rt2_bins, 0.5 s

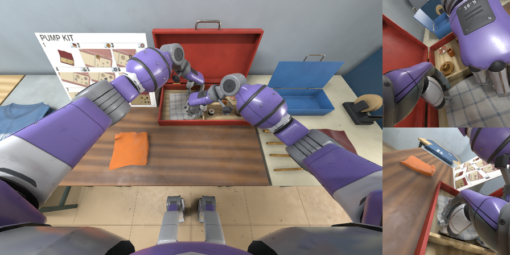R 458 -16 837, -1 10 -100, 20 97 9, 20, tips 15 29 125, 23 64 125, 6 65 125, -10 41 66. L 580 -14 839, 0 11 -99, -21 97 11, 19, tips 15 -29 124, 23 -65 126, 6 -63 125, -10 -40 66. Base. Head 0 63. Camera 133 0 1332, 45 0 -89, 0 -100 0

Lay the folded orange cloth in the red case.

0 107 148 180 128 127 130 192 128 126 128 127 129 127 128 130 128 128 128 128 105 150 181 127 126 130 191 128 129 128 128 126 128 128 128 128 128 128 128 128 128 128 128 128
